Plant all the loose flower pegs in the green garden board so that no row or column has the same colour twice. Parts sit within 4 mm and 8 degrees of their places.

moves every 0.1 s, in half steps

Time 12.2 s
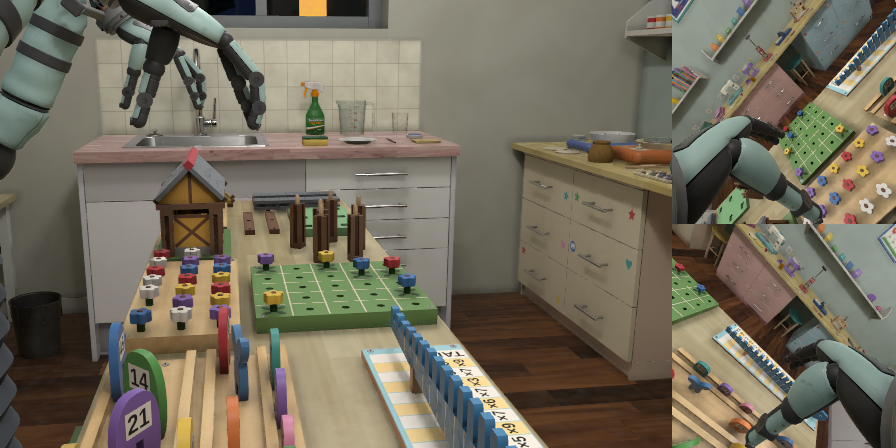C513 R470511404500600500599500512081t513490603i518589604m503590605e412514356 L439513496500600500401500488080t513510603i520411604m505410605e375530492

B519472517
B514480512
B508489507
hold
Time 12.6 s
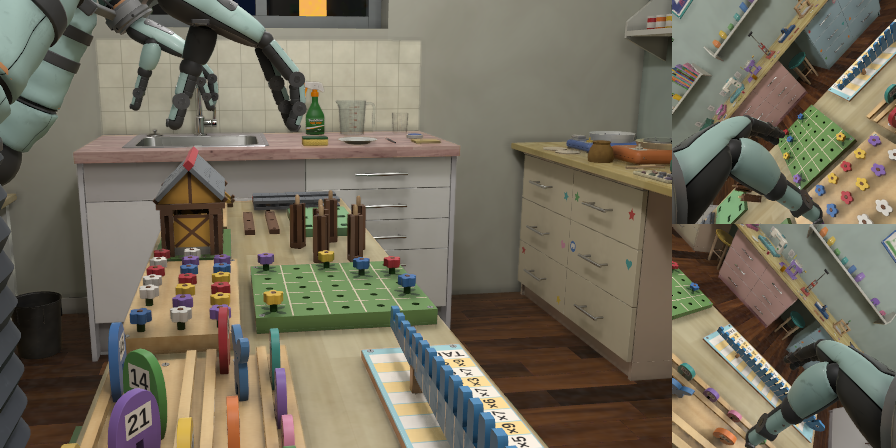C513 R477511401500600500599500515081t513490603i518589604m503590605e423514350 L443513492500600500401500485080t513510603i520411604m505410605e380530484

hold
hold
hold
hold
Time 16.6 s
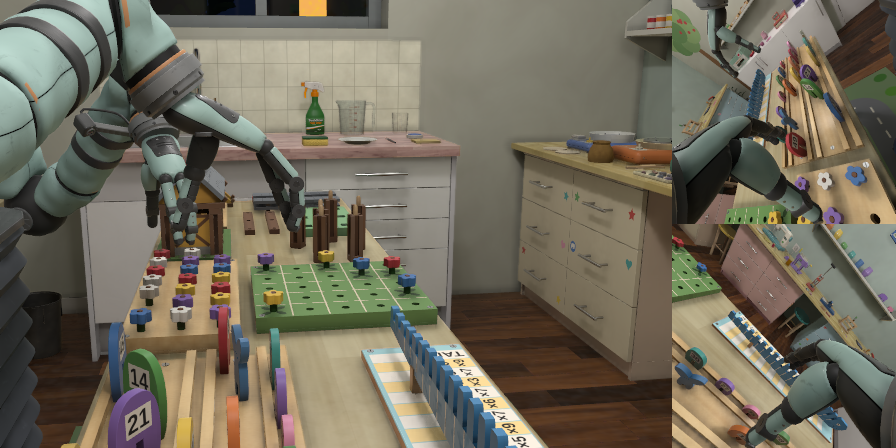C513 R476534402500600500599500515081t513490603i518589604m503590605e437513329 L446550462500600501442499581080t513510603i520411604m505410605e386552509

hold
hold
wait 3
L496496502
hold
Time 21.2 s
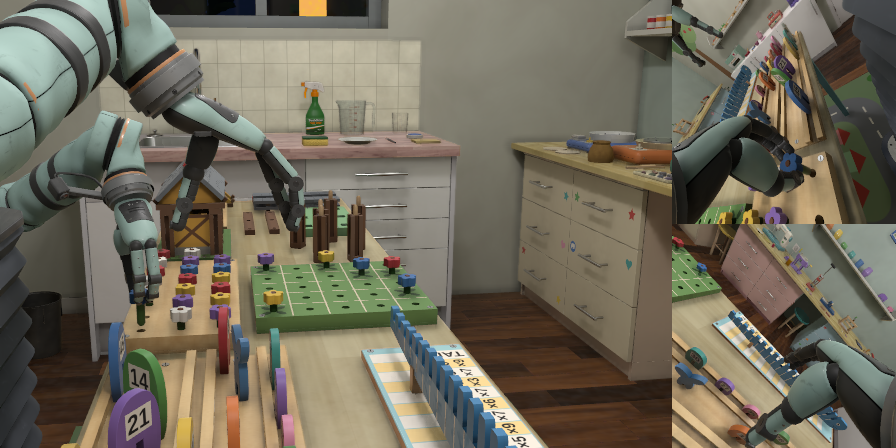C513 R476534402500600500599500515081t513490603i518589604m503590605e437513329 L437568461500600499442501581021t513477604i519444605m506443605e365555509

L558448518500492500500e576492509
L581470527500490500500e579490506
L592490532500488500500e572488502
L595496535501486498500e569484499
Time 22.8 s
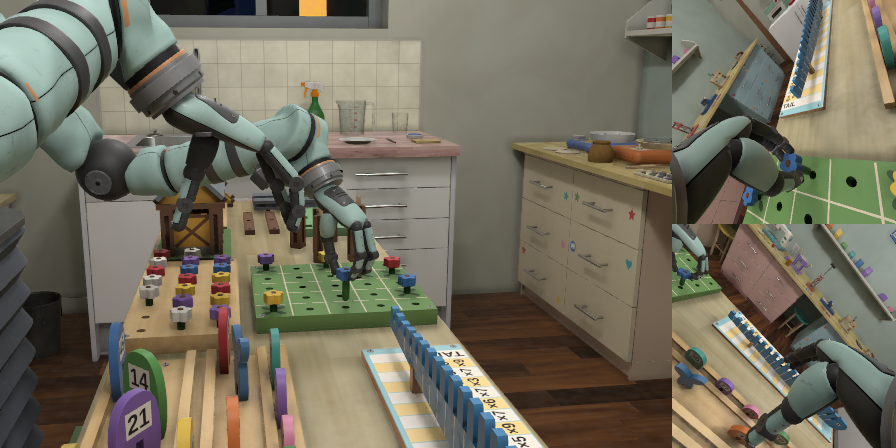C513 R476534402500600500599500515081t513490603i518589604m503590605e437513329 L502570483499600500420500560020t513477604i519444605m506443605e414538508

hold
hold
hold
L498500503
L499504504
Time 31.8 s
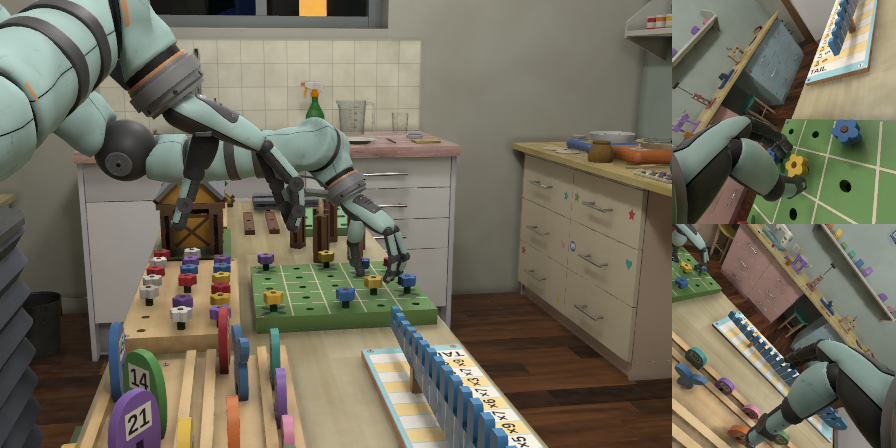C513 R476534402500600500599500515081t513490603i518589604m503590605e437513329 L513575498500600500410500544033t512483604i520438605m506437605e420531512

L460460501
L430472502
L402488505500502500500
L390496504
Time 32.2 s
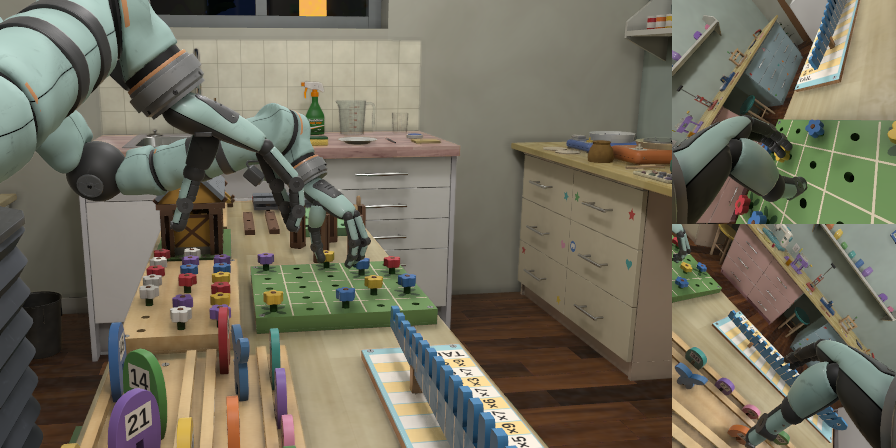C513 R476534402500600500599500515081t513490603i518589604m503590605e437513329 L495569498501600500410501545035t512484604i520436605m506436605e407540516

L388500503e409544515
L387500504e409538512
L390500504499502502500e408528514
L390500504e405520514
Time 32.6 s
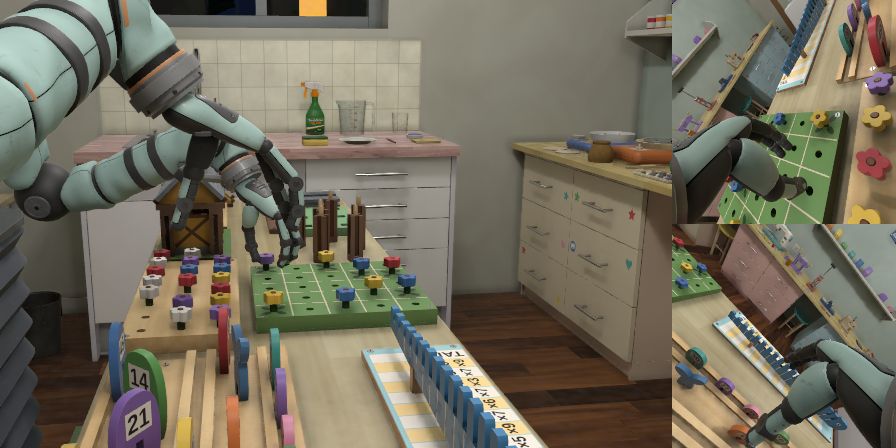C513 R476534402500600500599500515081t513490603i518589604m503590605e437513329 L471569499501600500411501545035t512484604i520436605m506436605e385549520

L387498504e403514513
L388500503e401508509
L396502503499502502500e403502506
L419516504e419500497
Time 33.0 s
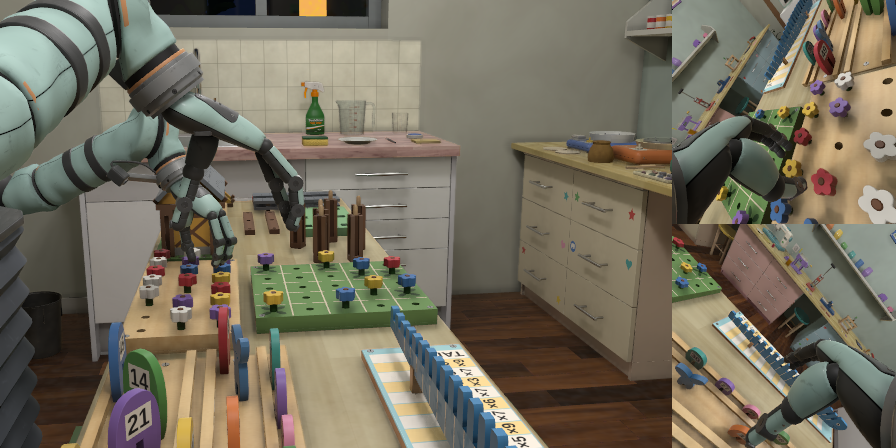C513 R476534402500600500599500515081t513490603i518589604m503590605e437513329 L448570500501600500411501546035t512484604i520436605m506436605e363551521

L446530501
L473530501
L492524501
L497512500
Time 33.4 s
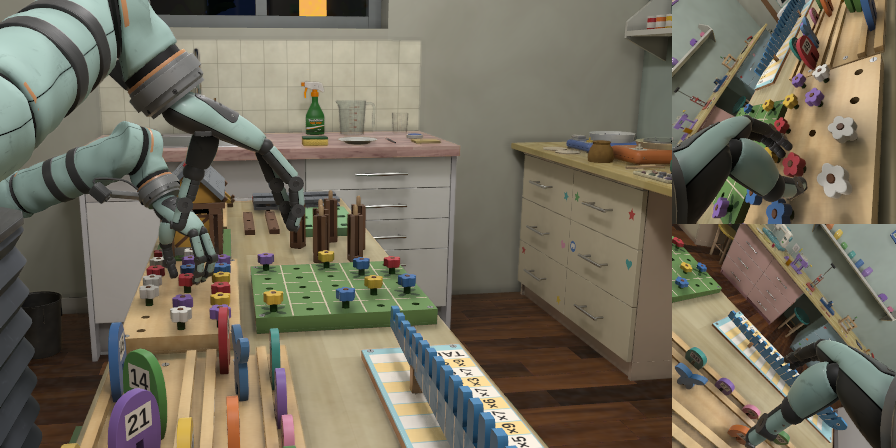C513 R476534402500600500599500515081t513490603i518589604m503590605e437513329 L443576500500600500411500546035t512484604i520436605m506436605e354551519

hold
hold
L498500499t500498500i500502500m500503500
L498502499t500492500i500508500m500509500
Lt500489500i500512500m500512500
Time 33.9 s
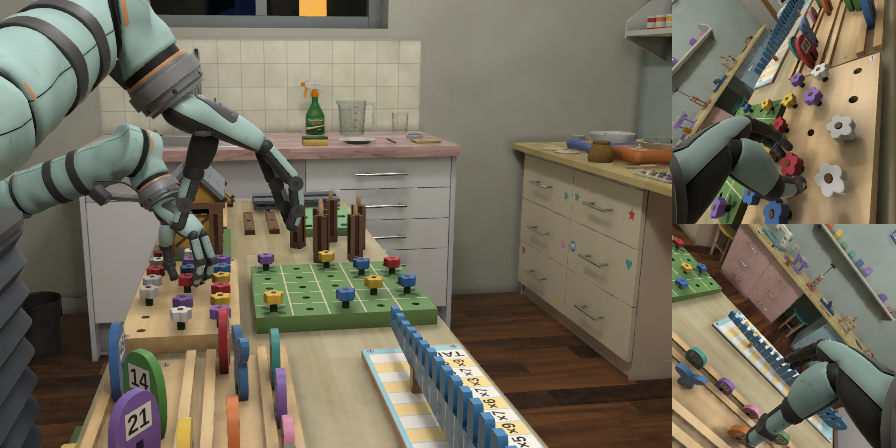C513 R476534402500600500599500515081t513490603i518589604m503590605e437513329 L443577500500600500411500546033t512483604i520437605m506438605e353551519

Lt500494500i500507500m500506500
Li499500500m499501499
L499494502t501493498i499500499m499502498
L499488502t501490498i499502499m499503498
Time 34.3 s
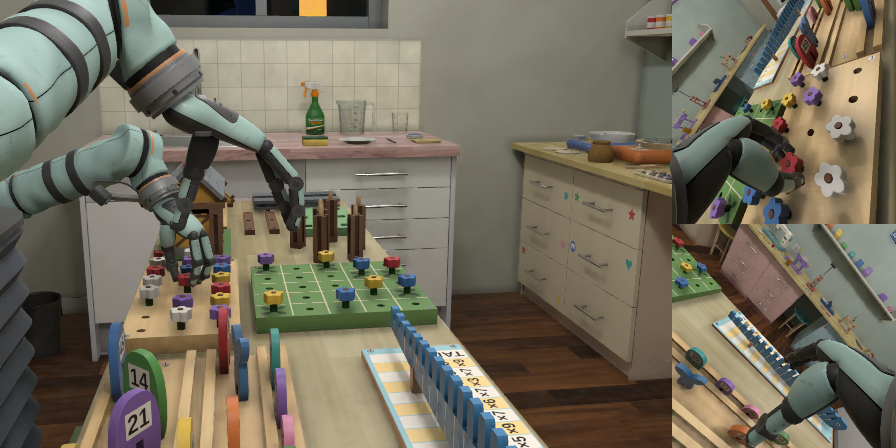C513 R476534402500600500599500515081t513490603i518589604m503590605e437513329 L443577500500600500411500546022t512478604i520443605m505443605e353551519

L498478499t501491498m500504498
L498460499t501491498i500506499m500507498
L504446501500498500500e527496517
L529442503500494500500t500491498e553496518
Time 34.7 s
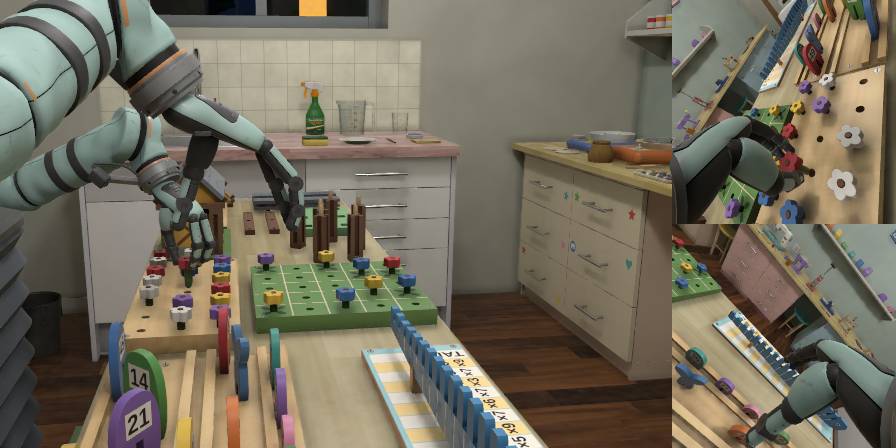C513 R476534402500600500599500515081t513490603i518589604m503590605e437513329 L444569500500600500411500545020t513477604i520444605m505444605e356550522

L558446508500490500500e578494518
L580468512500488500500e589496506
L593488514500486500500e591496492
L597496514500484500500e590492487
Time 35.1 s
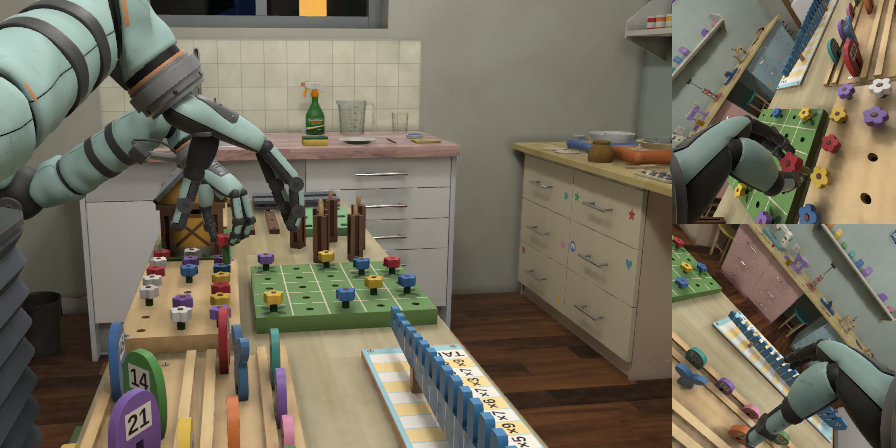C513 R476534402500600500599500515081t513490603i518589604m503590605e437513329 L458562502500600500408500539020t513477604i520445605m505444605e375549524

L599496515501482498500e586488485
L597498514501482498500
L597498514501484498500
L596500513501484498500
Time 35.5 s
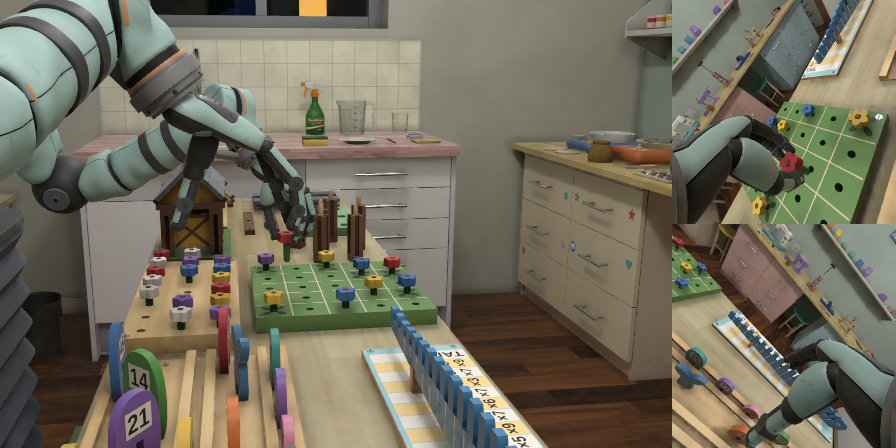C513 R476534402500600500599500515081t513490603i518589604m503590605e437513329 L483562506499600500403499525020t513477604i520445605m505444605e394545521

L589508513501486498500
L564524510502490497500t499490497i499504499m500505498
L535538505501492496500
L513534502
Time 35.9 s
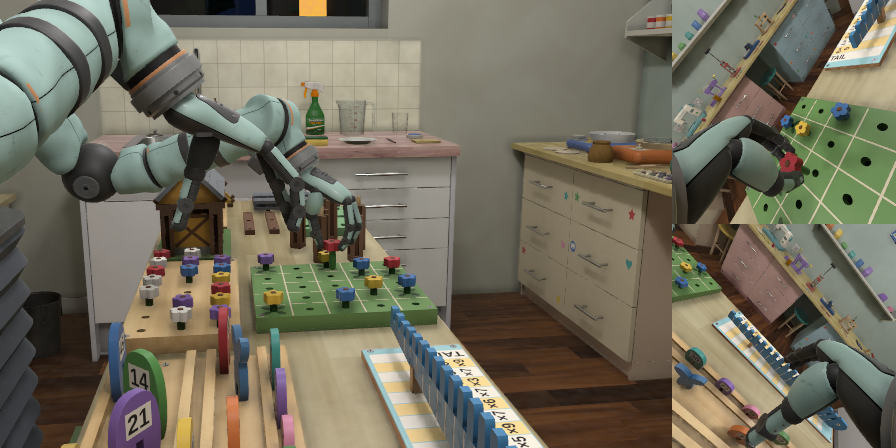C513 R476534402500600500599500515081t513490603i518589604m503590605e437513329 L498567508499600500401499517020t512477604i520445605m505444605e404541518

L502522501
L497512500
hold
L498498499
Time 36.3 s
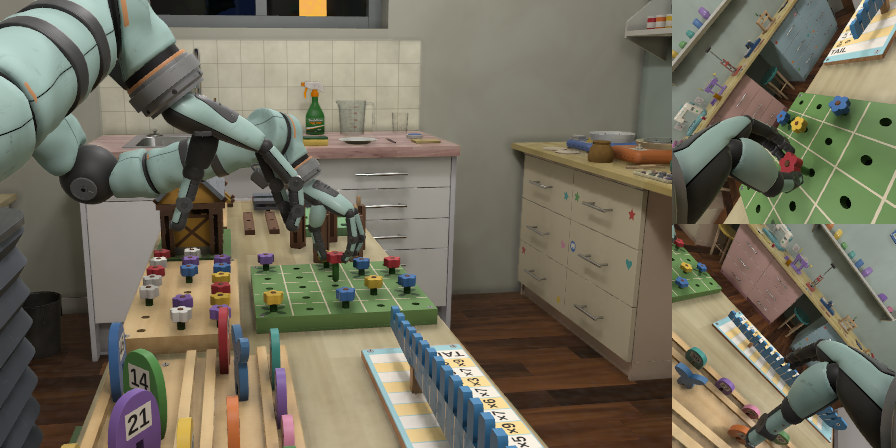C513 R476534402500600500599500515081t513490603i518589604m503590605e437513329 L498571508500600500401500516020t512477604i520445605m505444605e404541518

hold
hold
hold
L497502500
L496506499500502500500
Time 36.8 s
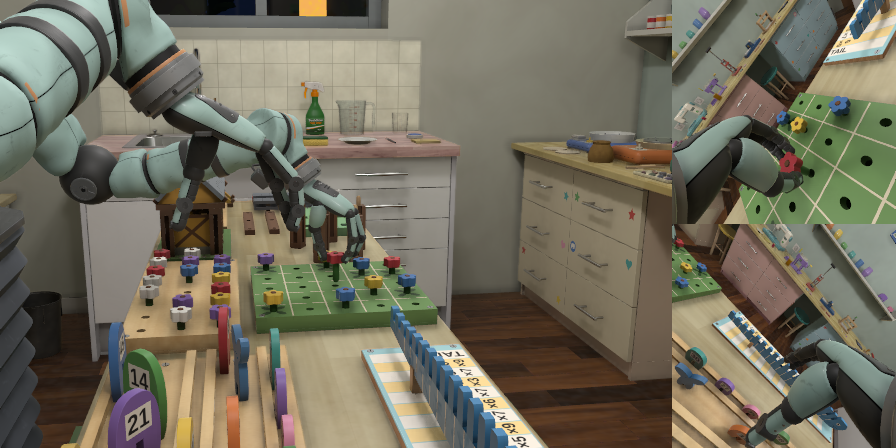C513 R476534402500600500599500515081t513490603i518589604m503590605e437513329 L498571508500600500401500516020t512477604i520445605m505444605e404541518

L497512498500504500500
L498518499500504500500
L497520500
L497518500500502500500
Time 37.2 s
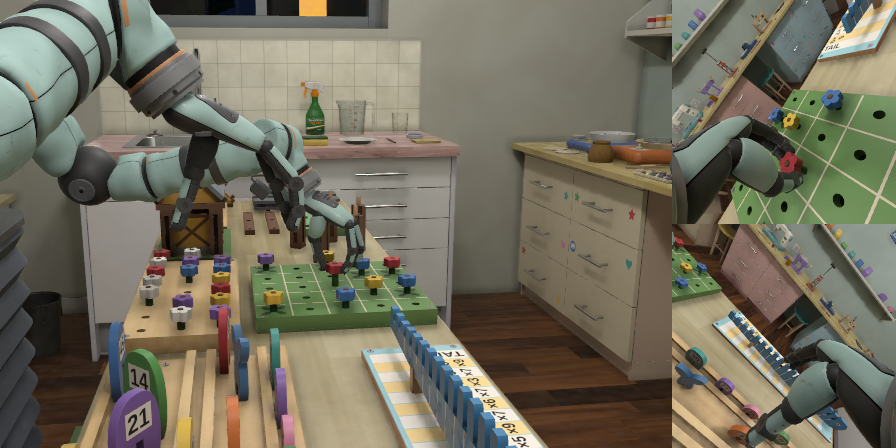C513 R476534402500600500599500515081t513490603i518589604m503590605e437513329 L498575508500600500402500519020t512477604i520445605m505444605e403542517

hold
hold
hold
L499498502
Lt501492498i499503499m500504499
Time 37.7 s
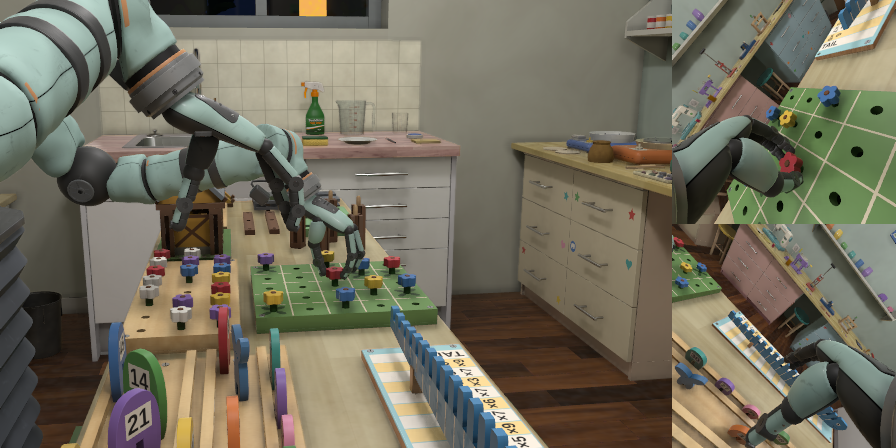C513 R476534402500600500599500515081t513490603i518589604m503590605e437513329 L498577508500600500402500519020t512477604i520445605m505444605e403542517

L498498499t500497500i500501500m500501500
L498498499t500501500i500499500m500499500
Lt500501500i500499500m500499500
Lt500502500i500498500m500498500
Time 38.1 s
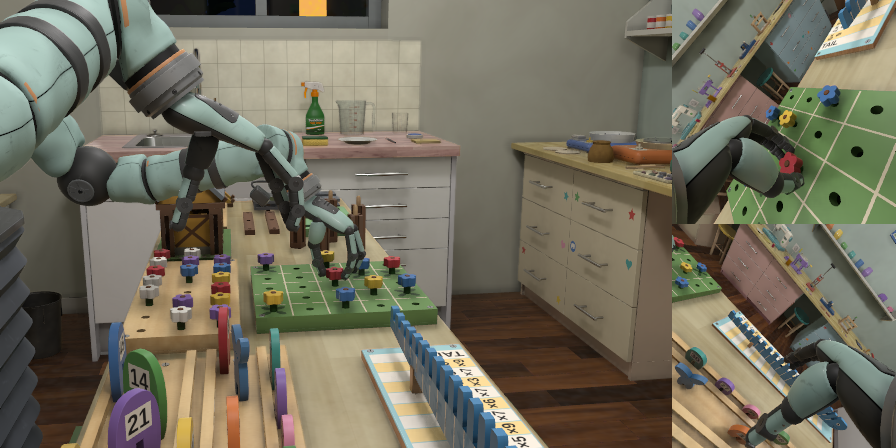C513 R476534402500600500599500515081t513490603i518589604m503590605e437513329 L498577508500600500402500519023t512479604i520443605m505442605e403542517

L497496500t500502500i500497500m500497500
L497492500t500506500i500494500m500494500
L498484499t501505500
L496476499
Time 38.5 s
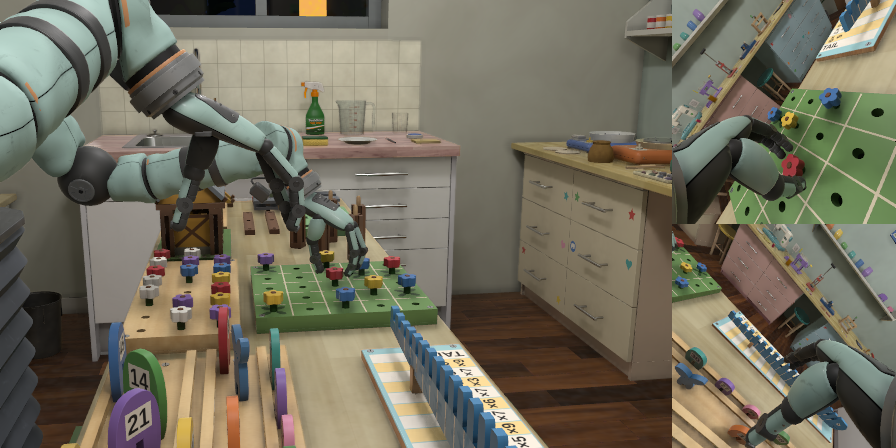C513 R476534402500600500599500515081t513490603i518589604m503590605e437513329 L498575508500600500402500519034t512484604i520438605m505437606e403542518

L481466503
L461462507500498500500
L430474510500496500500e447524507
L406490512500496500500
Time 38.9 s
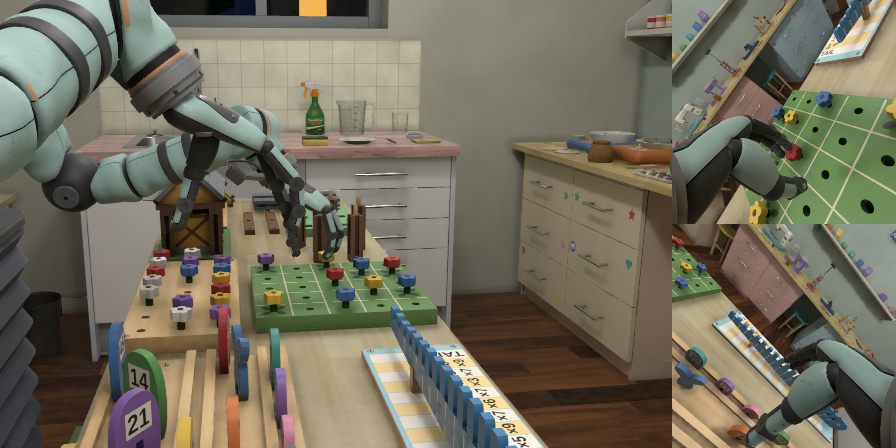C513 R476534402500600500599500515081t513490603i518589604m503590605e437513329 L487569509501600500402501517035t512484604i520437605m505436606e396545519

L394496516500494500500
L391498517499494502500
L392500515499496502500
L398504514500496503500
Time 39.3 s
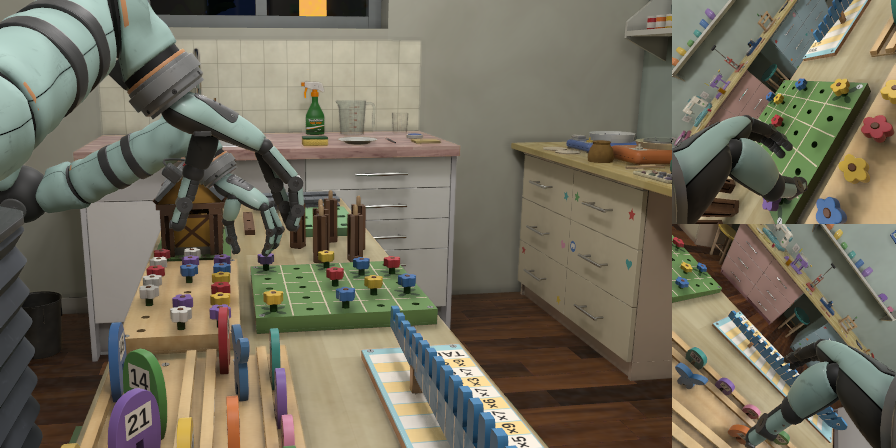C513 R476534402500600500599500515081t513490603i518589604m503590605e437513329 L466569512501600500401501514035t512484604i520437605m505436606e374550522

L420516513500496503500e423508495
L448530508
L473530503
L490524500500498500500
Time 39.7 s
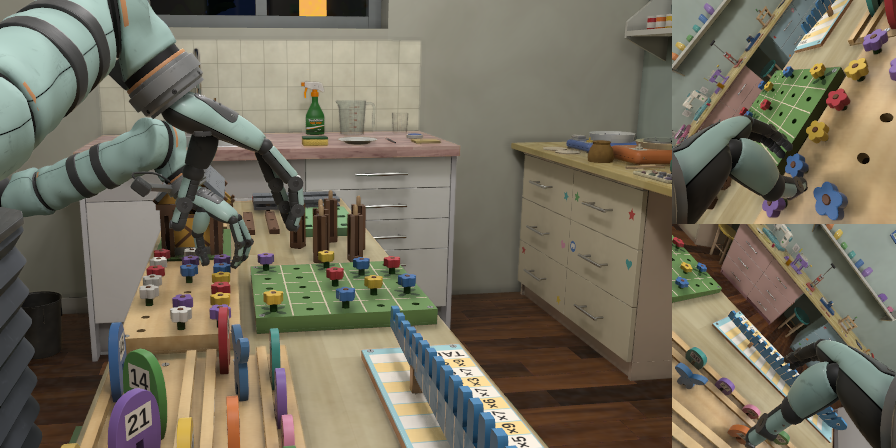C513 R476534402500600500599500515081t513490603i518589604m503590605e437513329 L454575514500600500401500512035t512484604i520437605m505436606e361551521

L498512499
hold
hold
L497500500t500497500i500503500m500503500
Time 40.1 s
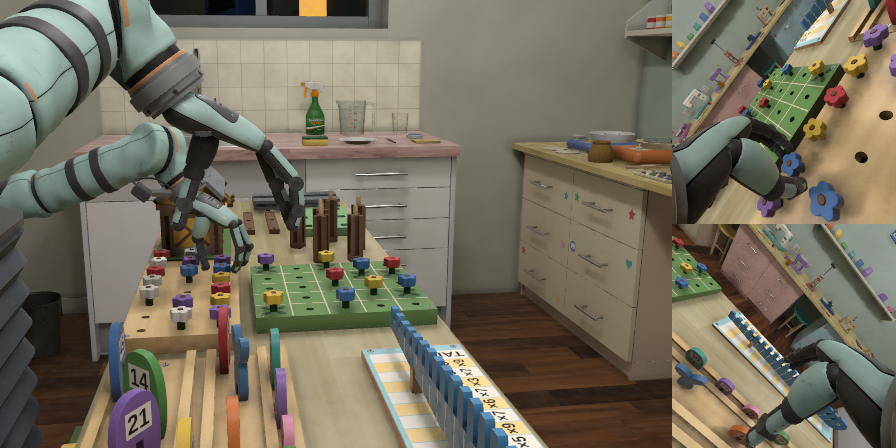C513 R476534402500600500599500515081t513490603i518589604m503590605e437513329 L454576514500600500401500511035t512484604i520437605m505436606e360551520

Lt500491500i500508500m500509500
Lt500488500i500512500m500513500
L500498500t500497499i500501499m500502499
Lt501493498i499502499m500502498
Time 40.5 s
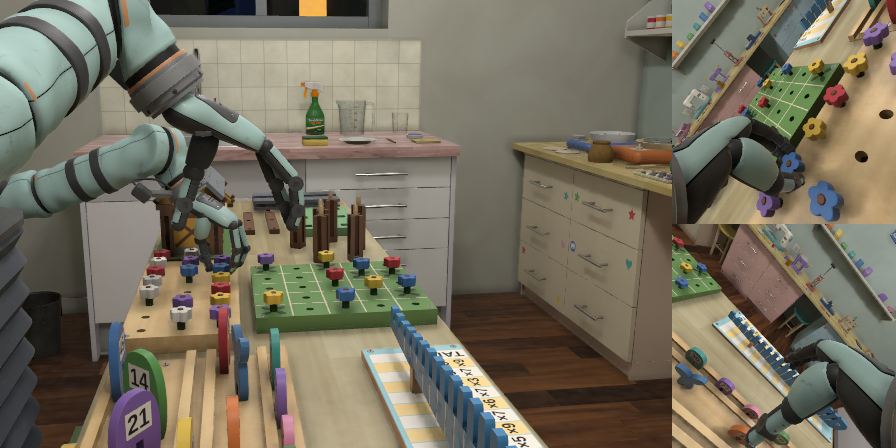C513 R476534402500600500599500515081t513490603i518589604m503590605e437513329 L454577514500600500401500511023t512479604i520443605m505443606e360551520

L498496499t501489497i499503499m500503498
L498488499t501490498i499505499
L497476500i499506499m500504499
L497458500t501491498i499507498m500505498
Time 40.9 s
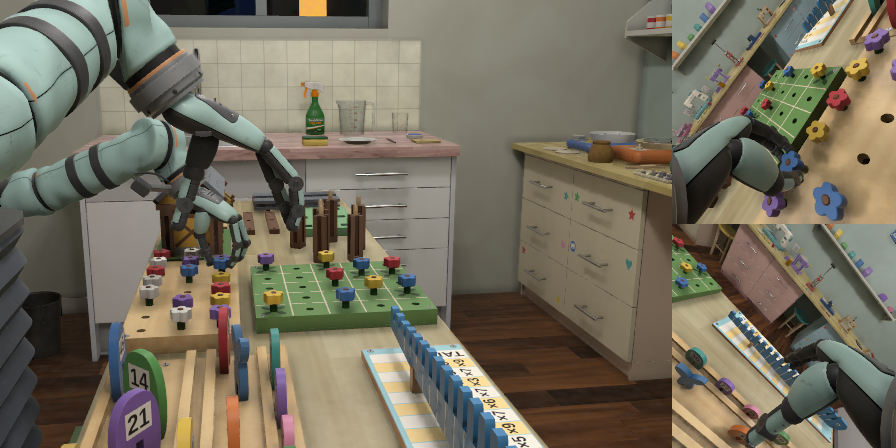C513 R476534402500600500599500515081t513490603i518589604m503590605e437513329 L454573514500600500401500511020t513476604i520443605m505443605e361551521

L503444502500496500500
L526442516500488500500
L550448530500478500500
L571468542500472500500
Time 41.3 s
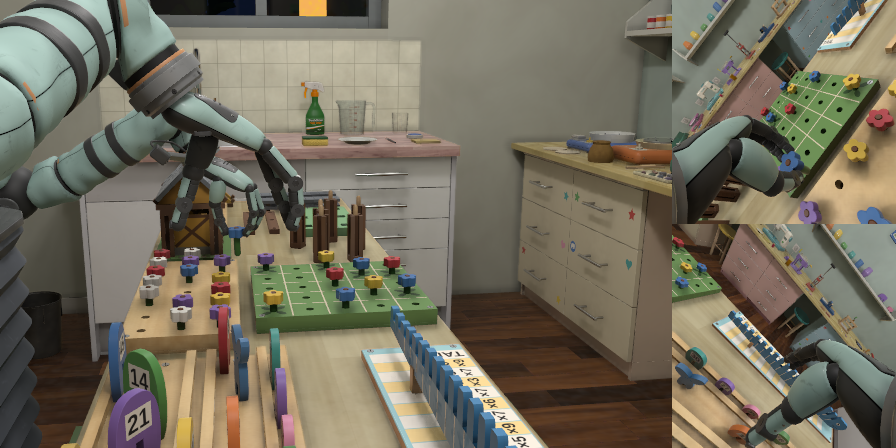C513 R476534402500600500599500515081t513490603i518589604m503590605e437513329 L462562519500600500400500499020t513477604i520444605m505444605e370550524

L582488547500468500500
L582500547500466500500
L576508545501468498500
L555522533501476498500
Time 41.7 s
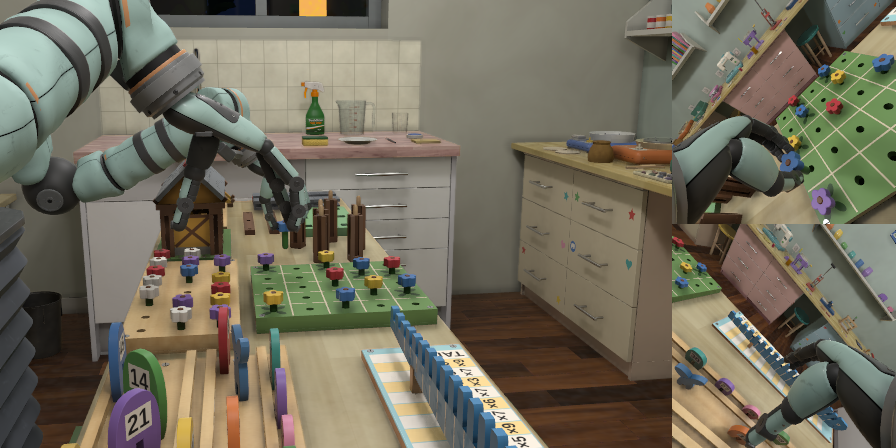C513 R476534402500600500599500515081t513490603i518589604m503590605e437513329 L478563528499600499403499477020t513477604i520444605m505444605e387547523

L531536519501484498500
L513534509
L502522501
L497510500
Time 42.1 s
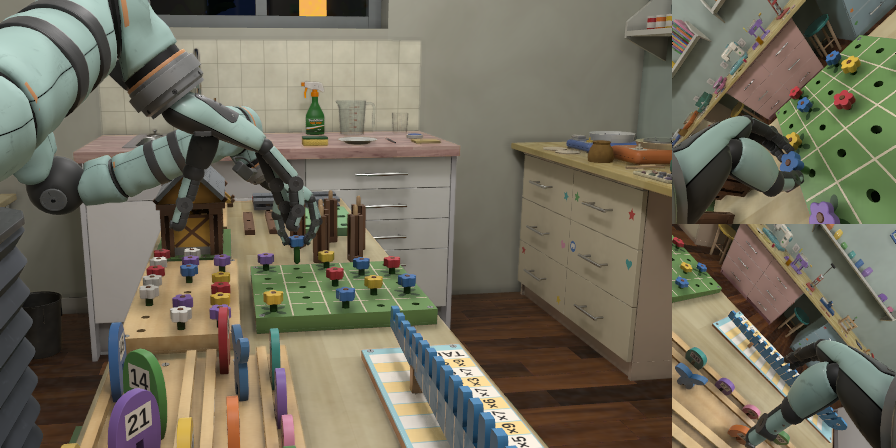C513 R476534402500600500599500515081t513490603i518589604m503590605e437513329 L482570531500600500404500471020t513477604i520444605m505444605e389546522

hold
hold
L498498499
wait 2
L498496499
hold
Lt500490497i500505499m500503499
L498496499
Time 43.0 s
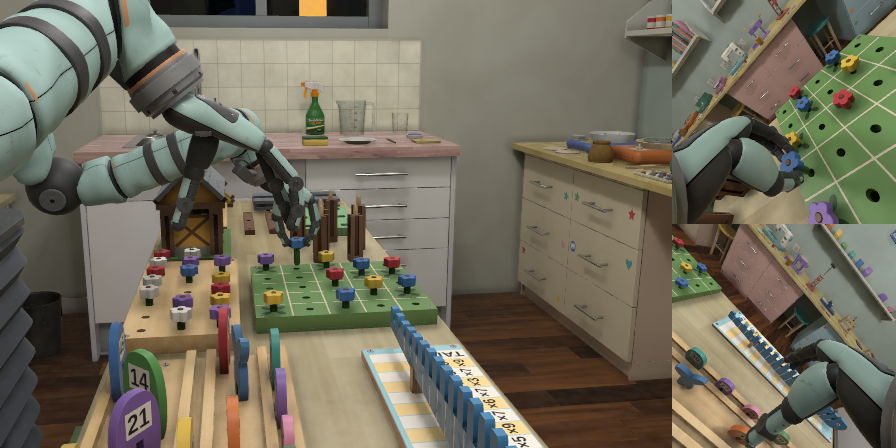C513 R476534402500600500599500515081t513490603i518589604m503590605e437513329 L482571531500600500404500471020t513477604i520444605m505444605e389546522

hold
hold
L497502500
L497508500499502502500
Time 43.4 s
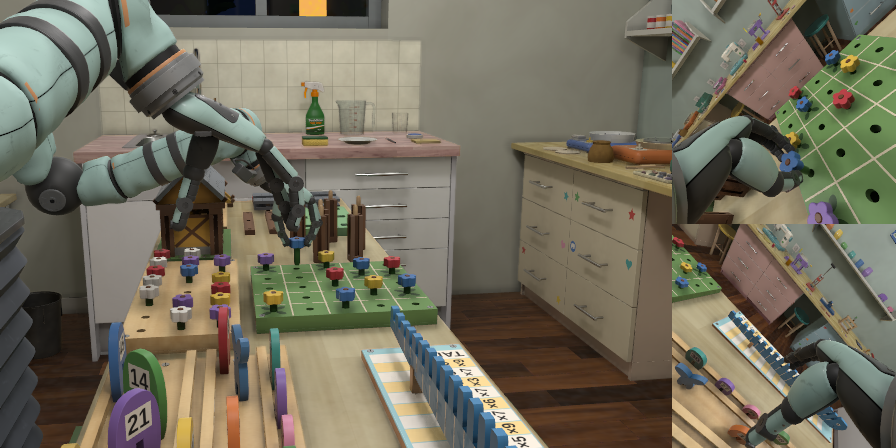C513 R476534402500600500599500515081t513490603i518589604m503590605e437513329 L482571531500600500404500471020t512476604i521443605m505443605e389547522

L497514500
L498520499
L498520499500502500500
L498516499
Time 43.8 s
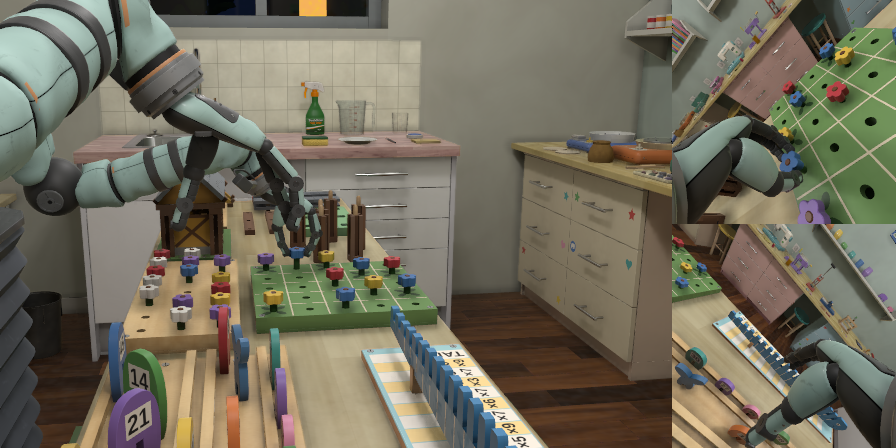C513 R476534402500600500599500515081t513490603i518589604m503590605e437513329 L482575531499600499404499472020t512476604i521443605m505443605e388547522

L497508500
hold
hold
hold
L500498500t501495499i499503499m500502499
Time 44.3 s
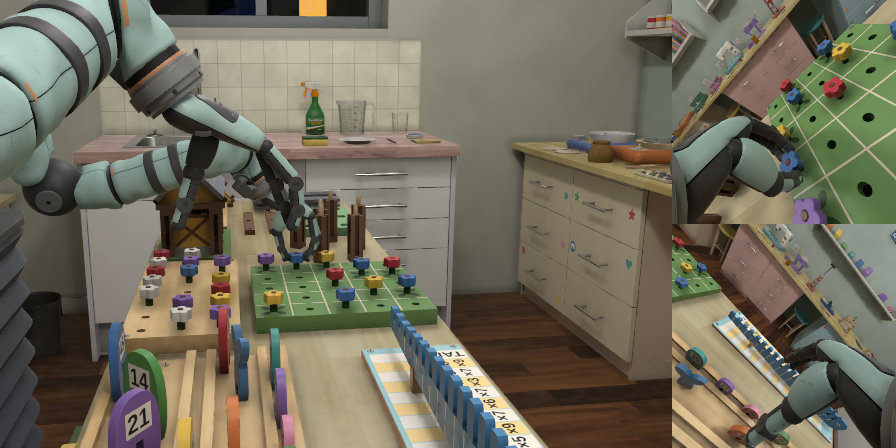C513 R476534402500600500599500515081t513490603i518589604m503590605e437513329 L482577531499600499404499472020t512476604i521443605m505443605e388547522

L500500500t500499500i500501500m500501500
Lt500501500i500499500m500499500
Lt500501500i500498500m500498500
L497496500t500502500i500497500m500497500
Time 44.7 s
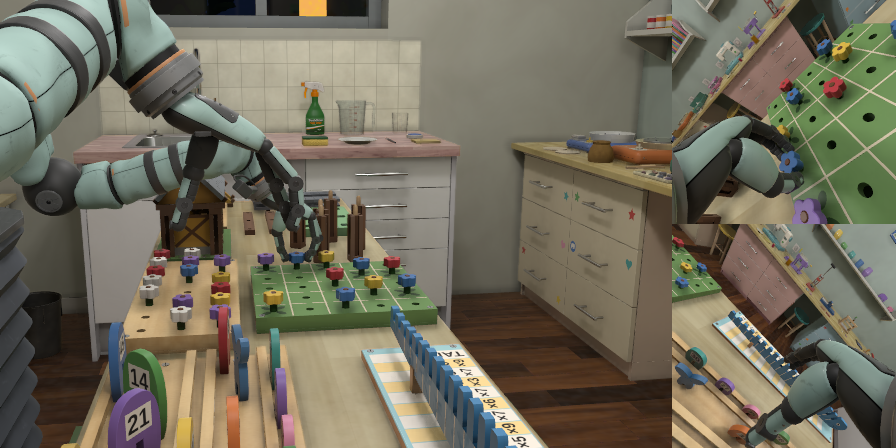C513 R476534402500600500599500515081t513490603i518589604m503590605e437513329 L482577531499600499404499472024t512478604i521442605m505442605e388547522

L497492500t500503500i500497500m500497500
L498484499t500506500i500496500m500495500
L496476499t501505500
L482466502
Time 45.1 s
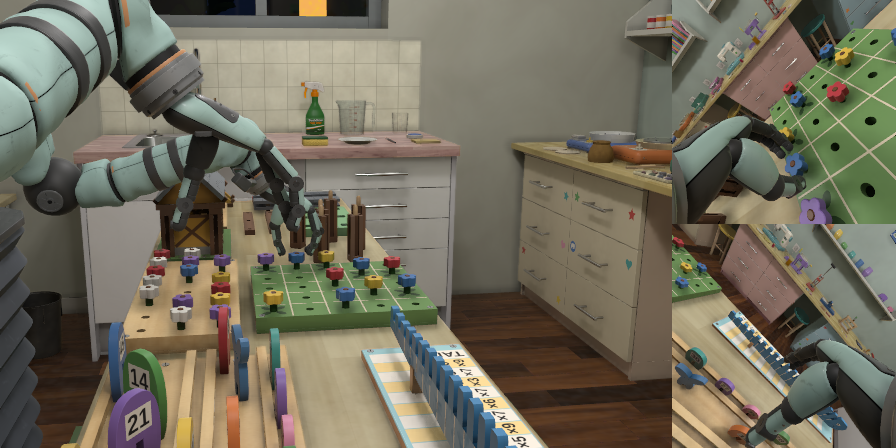C513 R476534402500600500599500515081t513490603i518589604m503590605e437513329 L481574531499600499404499472033t512483604i521438605m505437605e388547522

L461462504501502498500t501502500i499499500
L430474510501504498500
L406488512500506500500
L395496514500506500500
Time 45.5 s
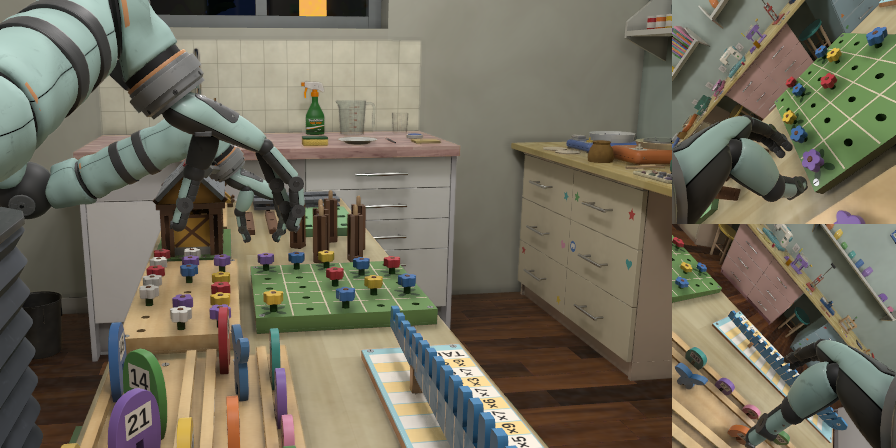C513 R476534402500600500599500515081t513490603i518589604m503590605e437513329 L465569533500600500403500476035t513484604i520437605m505436605e375549524

L392498515500506500500e398504502
L392498515
L398502514499504502500
L420516510499506502500
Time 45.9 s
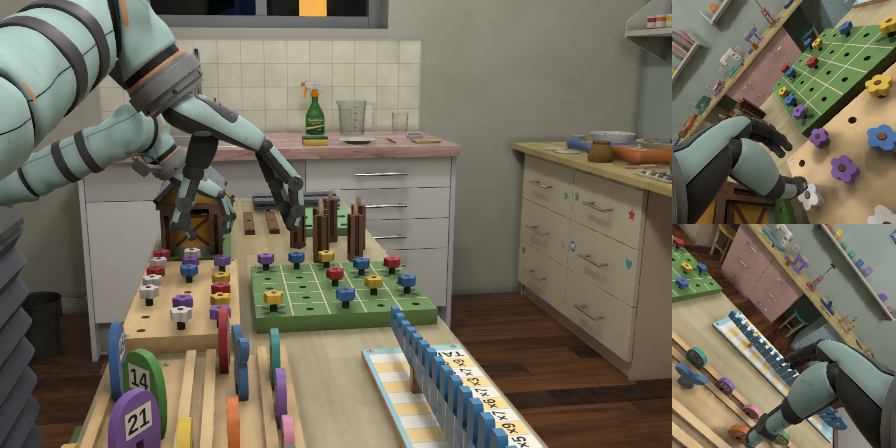C513 R476534402500600500599500515081t513490603i518589604m503590605e437513329 L443570536500600500402500479035t513484604i520437605m505436605e352548525

L447530507
L473530503
L492524501502500501500
L498512499
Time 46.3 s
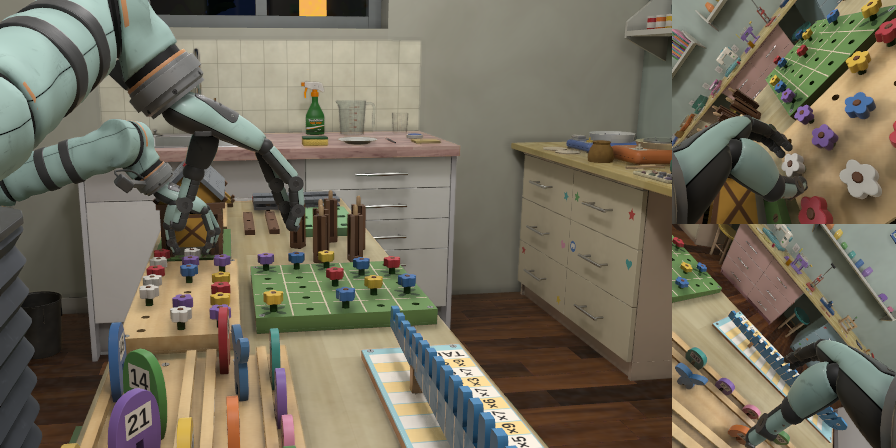C513 R476534402500600500599500515081t513490603i518589604m503590605e437513329 L438576537500600500402500480035t513484604i520437605m505436605e344547523

hold
hold
hold
L497498500t500495500i500505500m500505500
L500500500t500490500i500511500m500511500
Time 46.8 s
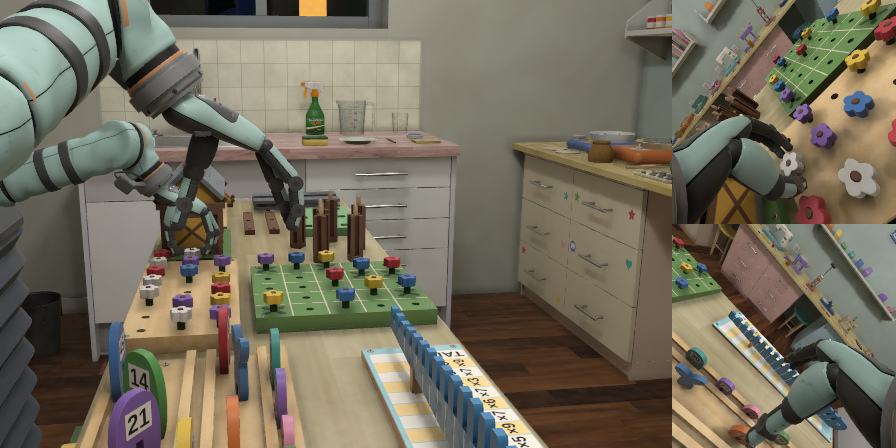C513 R476534402500600500599500515081t513490603i518589604m503590605e437513329 L438577537500600500402500480031t513482604i520439605m505439605e344547523

L500500500t500489500i500512500m500511500
Lt500499500i500501500m500501500
Lt500495499i500500499m500500499
L497494500t501491497i499501498m500501498
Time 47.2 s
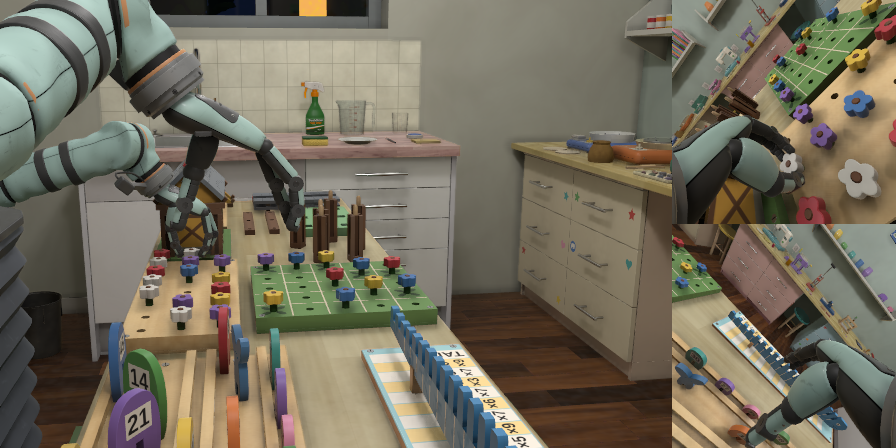C513 R476534402500600500599500515081t513490603i518589604m503590605e437513329 L438577537500600500402500480022t513478604i520444605m505443605e344547523

L498486499t501490498i499503499m500503499
L498474499t501491498i499505499m500505499
L500454497i500506499
L506438495500496500500m500506498
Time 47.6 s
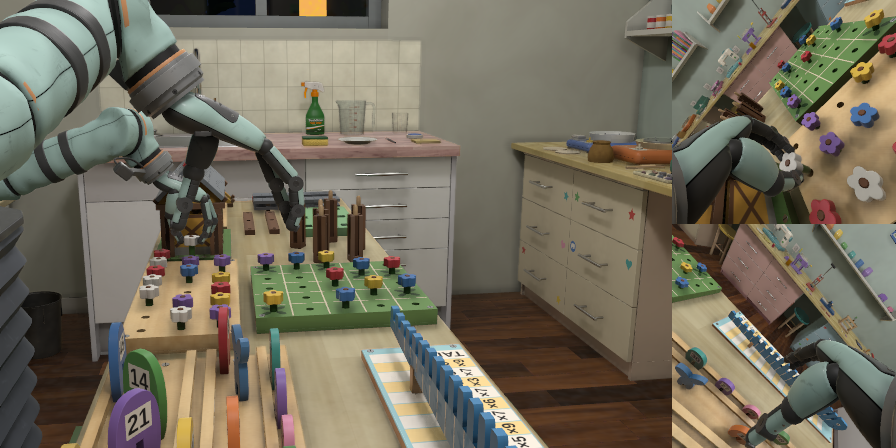C513 R476534402500600500599500515081t513490603i518589604m503590605e437513329 L438569537500600500402500480020t513477604i520444605m505443605e345546525

L535442478500488500500
L565456460500482500500i499505499e592524484
L583474448500478500500e607528465
L591490444500476500500e610524455
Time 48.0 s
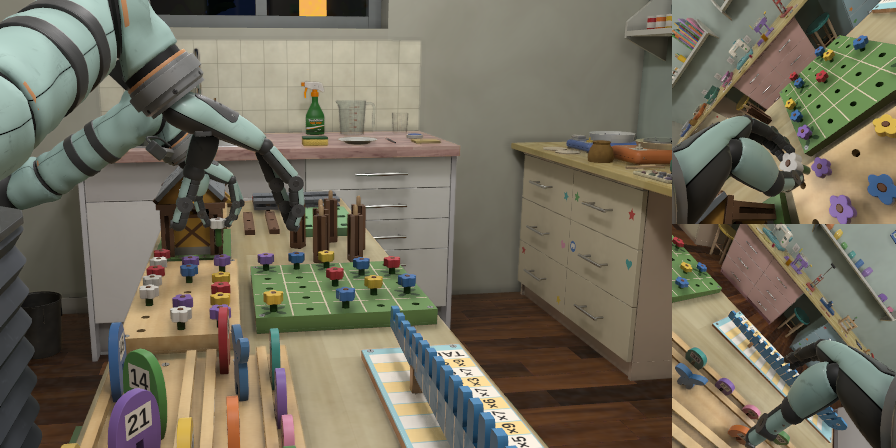C513 R476534402500600500599500515081t513490603i518589604m503590605e437513329 L453562528499600500406500465020t513477604i520445605m506443605e362550522

L591498444501474498500
L587502446500476497500
L566518458500482497500
L540536474501488498500
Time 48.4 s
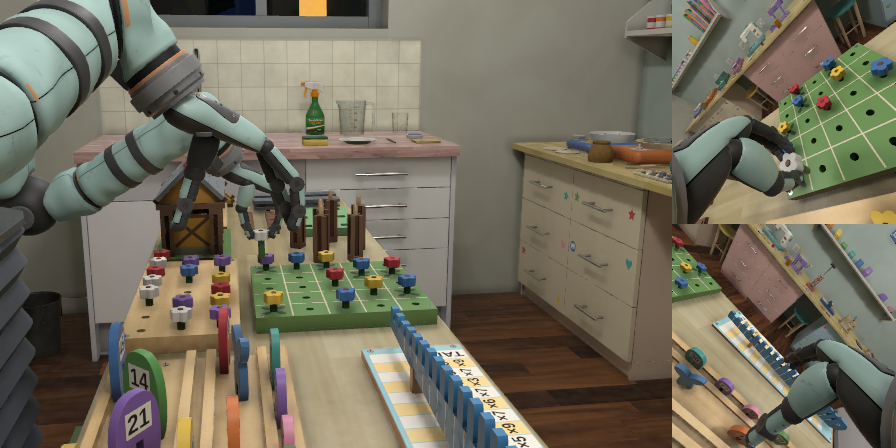C513 R477534402500600500599500515081t513490603i518589604m503590605e437513329 L469564518500600500412500452020t513477604i520445605m506443605e382552512

L516536487500494500500
L502526497
L499512502
hold
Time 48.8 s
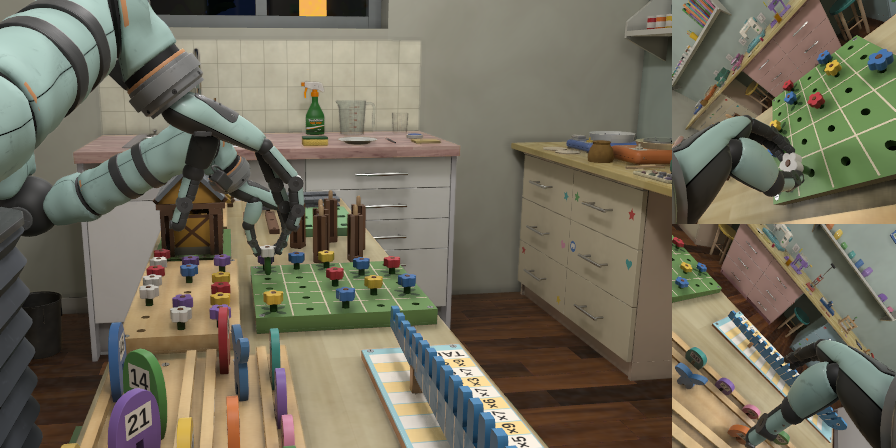C513 R476534402500600500599500515081t513490603i518589604m503590605e437513329 L472570517500600500414500449020t513477604i520445605m506443605e382552511

L497498500
hold
L497498500
L497502500
L497508500500498500500
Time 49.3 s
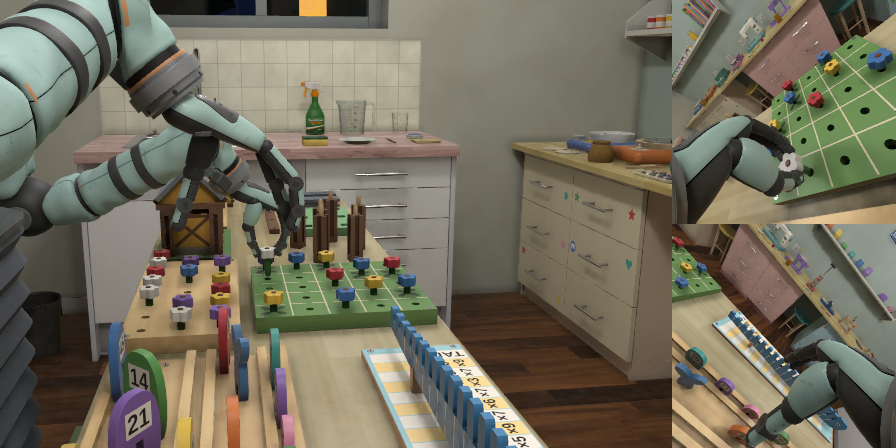C513 R476534402500600500599500515081t513490603i518589604m503590605e437513329 L472571516500600500414500449020t513477604i520445605m506443605e382552511

L497514500
L497520500500498500500
L499520502
L499516502e495498511
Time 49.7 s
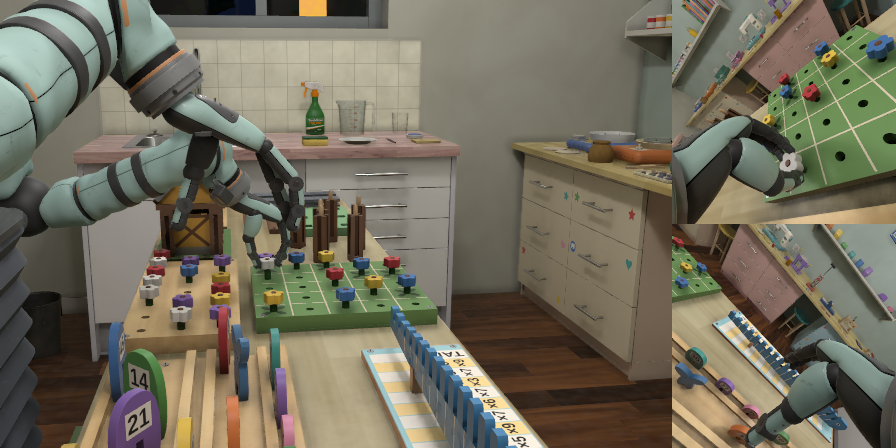C513 R476534402500600500599500515081t513490603i518589604m503590605e437513329 L472576517500600500415500448020t513477604i520445605m506443605e381553511

L498510499
hold
hold
Lt501493498i499504499m500503499
L499500502t500498500i500501500m500501500
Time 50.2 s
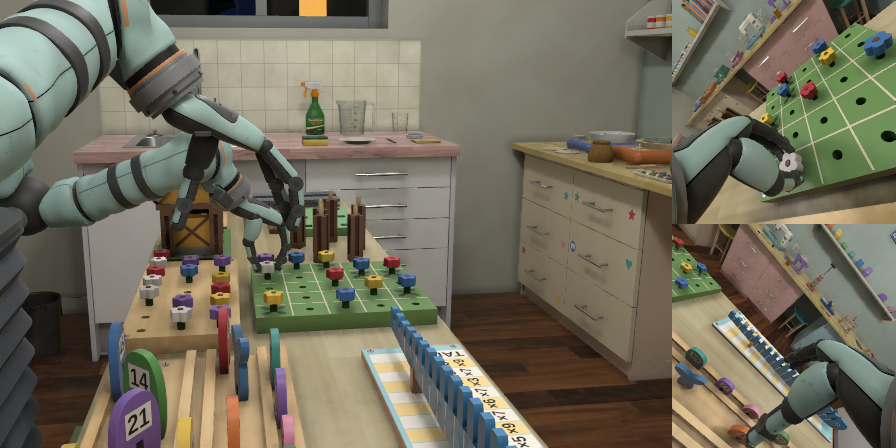C513 R476534402500600500599500515081t513490603i518589604m503590605e437513329 L472577517500600500415500448020t513477604i520445605m506443605e380552512

Lt500501500i500499500m500499500
L497498500t500501500i500498500m500499500
Lt500502500i500498500m500498500
L498494499t500502500i500497500m500497500
